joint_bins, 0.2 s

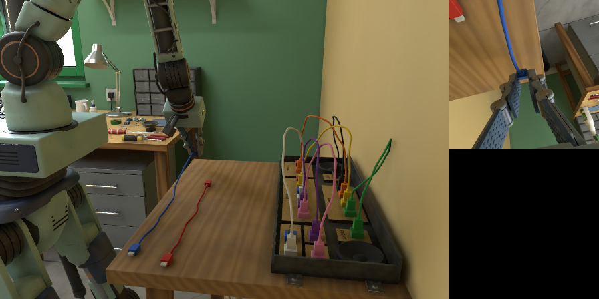R joints -16 30 10 141 101 28 15, 300 289 78, 0 58 -81, -100 0 0, 15. Torso joints 422. Base. Camera 567 -712 384, -17 94 -29, 98 17 -1

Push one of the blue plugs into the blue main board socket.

108 117 115 111 40 110 228 0 128 128 128 128
